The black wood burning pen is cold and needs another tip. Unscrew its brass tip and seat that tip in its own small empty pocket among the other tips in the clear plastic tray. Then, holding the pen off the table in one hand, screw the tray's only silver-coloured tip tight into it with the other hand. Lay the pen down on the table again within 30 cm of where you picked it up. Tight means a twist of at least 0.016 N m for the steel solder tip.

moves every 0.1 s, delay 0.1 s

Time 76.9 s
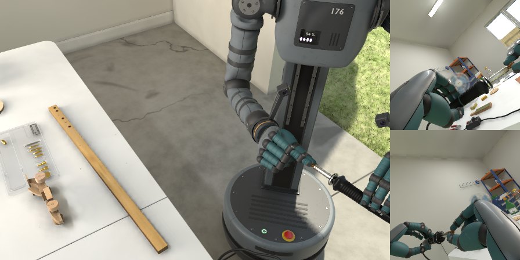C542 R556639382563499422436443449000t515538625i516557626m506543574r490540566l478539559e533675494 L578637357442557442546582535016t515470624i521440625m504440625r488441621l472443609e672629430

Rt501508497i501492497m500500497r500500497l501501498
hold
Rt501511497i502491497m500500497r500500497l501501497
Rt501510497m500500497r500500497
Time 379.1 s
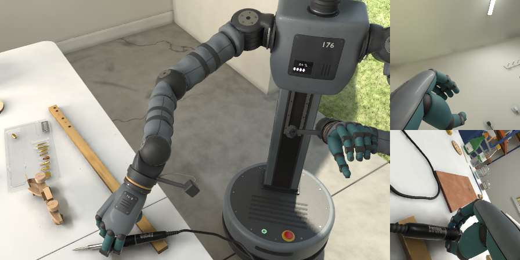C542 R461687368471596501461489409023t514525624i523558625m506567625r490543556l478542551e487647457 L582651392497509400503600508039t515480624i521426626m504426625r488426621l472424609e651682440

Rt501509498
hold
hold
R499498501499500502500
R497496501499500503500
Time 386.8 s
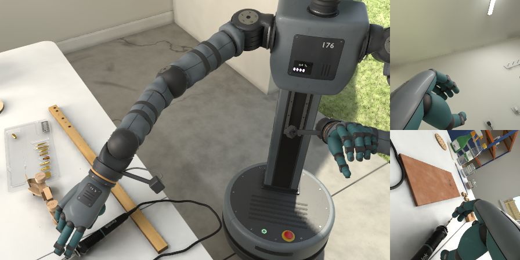C542 R441679368461592497463481409067t515506624i524588625m506588625r490540566l479539560e488643455 L582651392497508400503600508039t515480624i521426626m504426625r488426621l472424609e652682440

R510475513
R515472518
R519471521e486493519
R521470523
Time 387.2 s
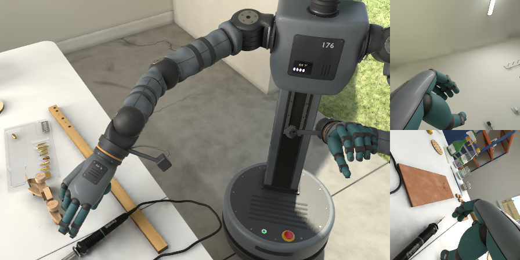C542 R446666375461592496463481409067t515506624i524588625m506588625r490540566l479539560e481640464 L582651392497508400503600508039t515480624i521426626m504426625r488426621l472424609e652682440

R521470523
R521469523
R519471521
R512483513
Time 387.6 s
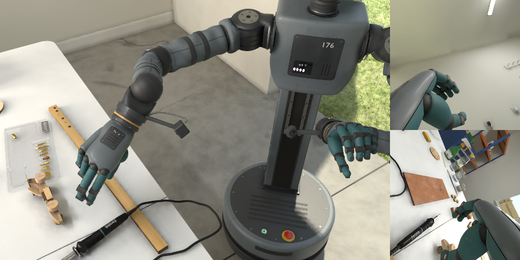C542 R455653384461592496463481409067t515506624i524588625m506588625r490540566l479539560e477637471 L582651392497508400503600508039t515480624i521426626m504426625r488426621l472424609e652682440

R505494505
R501499501
hold
hold
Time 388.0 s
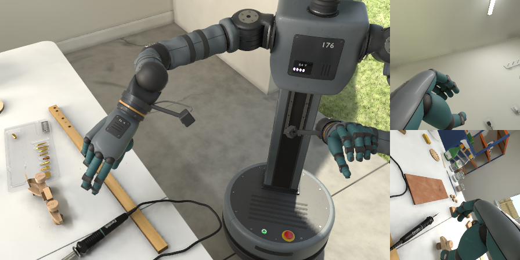C542 R456652385461592497463481409067t515506624i524588625m506588625r490540566l479539560e477637471 L582651392497509400503600508039t515480624i521426626m504426625r488426621l472424609e652682440

hold
hold
hold
hold
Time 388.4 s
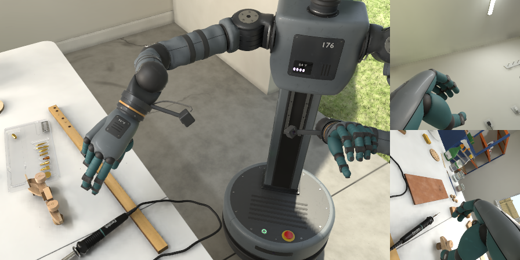C542 R456652385461592497463481409067t515506624i524588625m506588625r490540566l479539560e477637471 L582651392497509400503600508039t515480624i521426626m504426625r488426621l472424609e652682440

hold
hold
hold
hold
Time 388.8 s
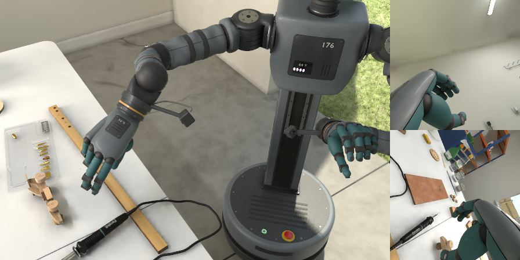C542 R456652385461592497463481409067t515506624i524588625m506588625r490540566l479539560e477637471 L582651392497509400503600508039t515480624i521426626m504426625r488426621l472424609e652682440

done
